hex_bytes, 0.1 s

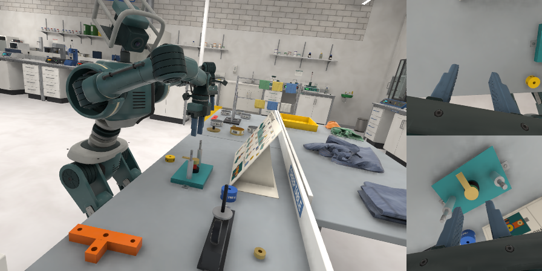R 4 260 934, 1 100 0, 52 -1 85, 35. L 60 214 1252, 15 99 -8, -47 0 -88, 48. Base. Camera 448, 3 28 96, 99 -11 0

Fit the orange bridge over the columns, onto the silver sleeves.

7B06B37F67F17F78C2A6980080080080080080090C800800800
